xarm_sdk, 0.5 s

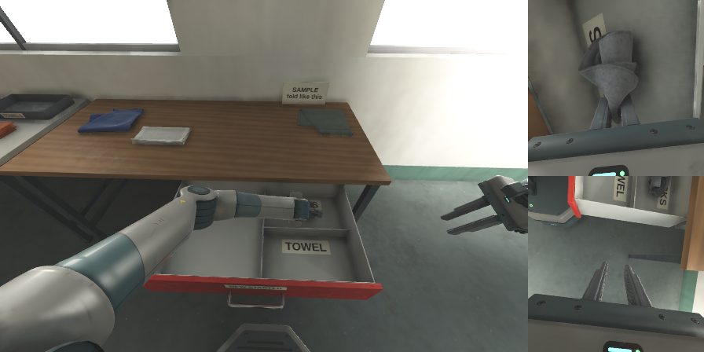R 454 -545 924, 15 25 -96, 99 -6 14, 34. L 674 -114 664, 57 -3 -82, -82 4 -57, 15. Base. Head 2 46. Camera 135 -1 1445, 69 3 -72, 4 -100 0
right.set_servo_cartesian([454.4, -545.0, 923.6, 171.9, -14.8, 88.5])
right.set_gripper_position(225)
left.set_servo_cartesian([673.8, -114.1, 664.0, -144.9, -0.2, -93.2])
left.set_gripper_position(97)
base.move(0.0, 0.0, 0.0)
head.move(2.0, 46.0)

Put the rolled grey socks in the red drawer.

right.set_servo_cartesian([454.4, -544.9, 923.6, 172.0, -14.7, 88.5])
left.set_servo_cartesian([666.1, -113.7, 662.9, -144.9, -0.2, -93.2])
left.set_gripper_position(65)
base.move(0.0, -0.1, 0.0)
head.move(2.2, 46.0)
